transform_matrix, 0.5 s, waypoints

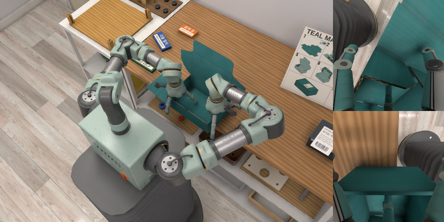R 421 -110 32, 0 0 -100, -85 52 0, 142, tips 0 -112 126, 97 56 127, -15 8 150. L 394 96 12, 5 0 -100, 51 86 3, 142, tips 0 82 147, 71 -41 147, -72 -41 146. Base. Camera -248 -616 1346, 35 45 -83, 67 -74 -12
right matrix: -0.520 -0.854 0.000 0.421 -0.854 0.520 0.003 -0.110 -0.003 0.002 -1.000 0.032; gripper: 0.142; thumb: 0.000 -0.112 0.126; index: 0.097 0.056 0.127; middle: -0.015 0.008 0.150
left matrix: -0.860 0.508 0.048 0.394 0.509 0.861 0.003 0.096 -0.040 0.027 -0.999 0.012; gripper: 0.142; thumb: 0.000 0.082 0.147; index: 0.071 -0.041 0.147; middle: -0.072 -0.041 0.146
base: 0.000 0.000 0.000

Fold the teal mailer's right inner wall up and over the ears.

right matrix: -0.521 -0.853 -0.002 0.422 -0.853 0.521 -0.002 -0.112 0.002 0.001 -1.000 0.028; gripper: 0.123; thumb: 0.000 -0.089 0.143; index: 0.081 0.046 0.141; middle: -0.021 0.013 0.149
left matrix: -0.868 0.496 0.007 0.393 0.496 0.868 0.000 0.098 -0.006 0.003 -1.000 0.000; gripper: 0.134; thumb: 0.000 0.074 0.149; index: 0.070 -0.041 0.147; middle: -0.069 -0.035 0.148
base: 0.000 -0.001 0.000
